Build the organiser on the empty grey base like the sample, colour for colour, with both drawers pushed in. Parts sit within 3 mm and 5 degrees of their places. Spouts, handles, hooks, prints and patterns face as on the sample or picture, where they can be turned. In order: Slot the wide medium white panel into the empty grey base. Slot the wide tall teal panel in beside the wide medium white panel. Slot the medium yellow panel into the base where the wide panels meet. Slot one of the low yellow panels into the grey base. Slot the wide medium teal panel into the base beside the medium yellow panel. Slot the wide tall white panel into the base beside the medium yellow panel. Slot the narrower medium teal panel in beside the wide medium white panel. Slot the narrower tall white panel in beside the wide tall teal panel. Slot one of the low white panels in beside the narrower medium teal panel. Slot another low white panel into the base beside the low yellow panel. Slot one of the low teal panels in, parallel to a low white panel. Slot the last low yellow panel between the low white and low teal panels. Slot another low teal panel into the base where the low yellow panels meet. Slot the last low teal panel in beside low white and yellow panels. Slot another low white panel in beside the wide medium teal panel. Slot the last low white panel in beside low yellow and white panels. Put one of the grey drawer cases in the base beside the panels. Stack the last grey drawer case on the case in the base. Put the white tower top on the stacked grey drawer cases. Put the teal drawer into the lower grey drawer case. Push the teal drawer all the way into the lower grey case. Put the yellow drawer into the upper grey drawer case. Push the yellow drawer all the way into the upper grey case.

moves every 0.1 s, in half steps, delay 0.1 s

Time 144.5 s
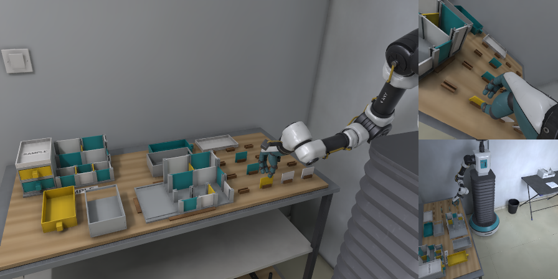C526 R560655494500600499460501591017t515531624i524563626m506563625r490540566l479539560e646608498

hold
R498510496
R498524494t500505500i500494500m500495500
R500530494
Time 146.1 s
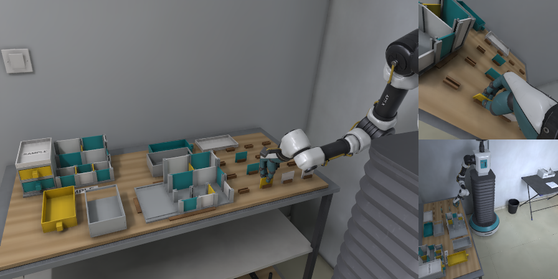C526 R560661493500600499460501592000t515539624i524553626m506554625r490540562l479540556e647610494

R498448496500498500500
R496440496500494500500i498492497r500501497l500501498
R485442491500486500500
R469448484502476500500
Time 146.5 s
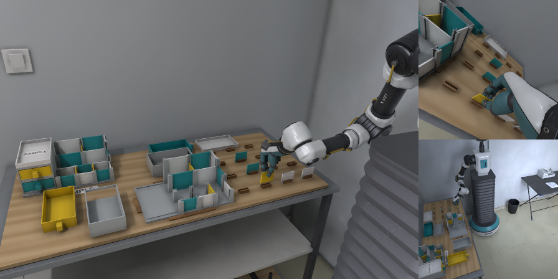C526 R559653493500600499458501591000t515539624i524553626m506554625r490540559l479540553e646608498

R452456476502468500500r500501498l500501498
R442460472500462502500
R438464469500460502500
R438470467500458502500r499501499l500501500
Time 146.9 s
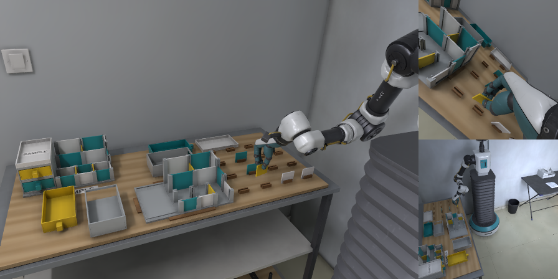C526 R552645490500600500442500581000t515539624i524553626m506554625r490542556l478541551e640607501

R438474467500460502500
R436476467500460502500
R436478469500460502500
R436480469502458502500
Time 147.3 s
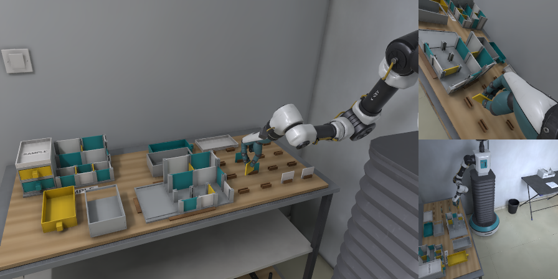C526 R540640484499600499422499563000t515539624i524553626m506554625r490542556l478542551e632607501

R438482469502458502500
R438484469500458502500
R440486469500460502500
R438486469500460502500
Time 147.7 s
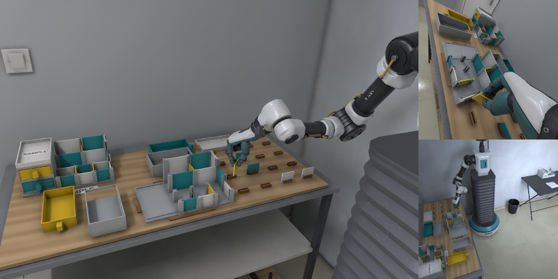C526 R528637478498600500408498538000t515539624i524553626m506554625r490542556l478542551e624607500

R438488469500460502500
R438490469500458502500
R440494471500458502500
R440498471500460502500
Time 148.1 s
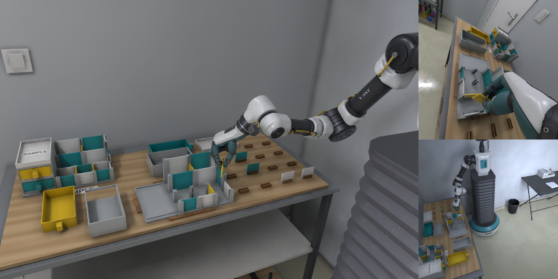C526 R515635473498600499401498512000t515539624i524553626m506554625r490542556l478542551e615607497

R440502471500460504500
R438508469500460504500
R444518472500460502500
R448530474500462502500
